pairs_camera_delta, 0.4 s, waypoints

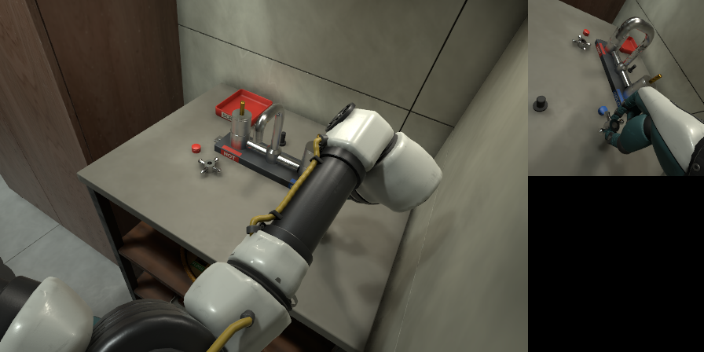R 96 63 576, -11 70 70, -24 -70 67, 9, tips 15 29 124, 17 61 126, 6 45 63, -10 43 56, -22 42 51. Base. Camera 500, 11 -71 -70

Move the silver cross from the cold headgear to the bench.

position x=-5 y=+46 z=+14 grip=-9 thumb thumb_x=+3 thumb_y=+17 thumb_z=-5 index index_x=+2 index_y=-17 index_z=-6 middle middle_x=+0 middle_y=+0 middle_z=+0 ring ring_x=+0 ring_y=+0 ring_z=+0 little little_x=+0 little_y=+0 little_z=+0 | base forward=+0 left=+0 turn_left=+0.0
